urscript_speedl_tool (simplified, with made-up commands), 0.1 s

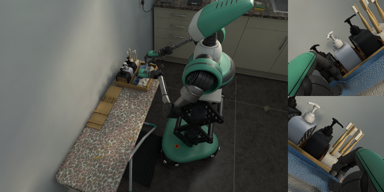R -14 1053 1283, -40 92 6, -89 -40 23, 3, tips 18 42 122, 24 61 126, 7 59 126, -10 43 56, -22 42 51. L -82 1053 1093, -40 88 24, 79 47 -39, 1, tips 17 -43 122, 23 -60 126, 6 -58 125, -10 -43 56, -22 -42 51. Base. Camera 1903, -4 76 65, 100 5 0

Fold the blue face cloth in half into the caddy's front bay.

right: speedl(in_tool([-0.001, -0.039, 0.026, 0.12, 0.02, 0.01]), a=5)
right: rq_move(255)
right: set_thumb([0.000, 0.000, 0.000])
right: set_index([0.000, 0.000, 0.000])
right: set_middle([0.000, 0.000, 0.000])
right: set_ring([0.000, 0.000, 0.000])
right: set_little([0.000, 0.000, 0.000])
left: speedl(in_tool([0.000, 0.053, 0.018, -0.06, -0.01, -0.17]), a=5)
left: rq_move(255)
left: set_thumb([0.000, 0.000, 0.000])
left: set_index([0.000, 0.000, 0.000])
left: set_middle([0.000, 0.000, 0.000])
left: set_ring([0.000, 0.000, 0.000])
left: set_little([0.000, 0.000, 0.000])
set_base([0.000, 0.000, 0.00])
